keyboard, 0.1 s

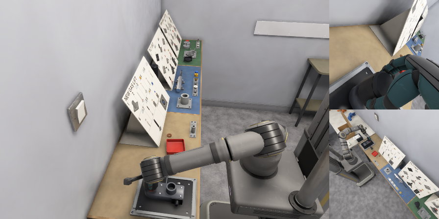R -45 710 517, -1 100 1, -4 -1 100, 47, tips 12 7 105, 21 66 105, 6 67 105. Base. Camera 807, 1 61 80, 100 -1 0

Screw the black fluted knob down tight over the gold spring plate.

> e9 x14
